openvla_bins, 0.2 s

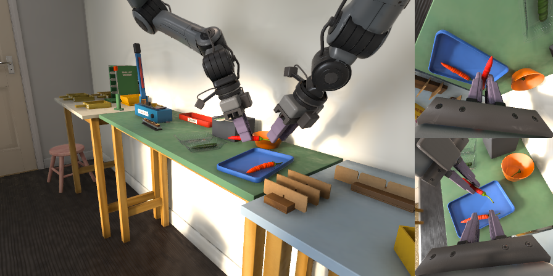R 178 -7 677, -31 62 71, 85 -15 50, 24. L 110 -8 751, 39 88 28, 26 -40 88, 13. Base. Camera 276, 1 -96 -28

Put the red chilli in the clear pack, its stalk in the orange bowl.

119 127 135 128 128 128 65 125 125 131 132 156 136 29 128 128 128
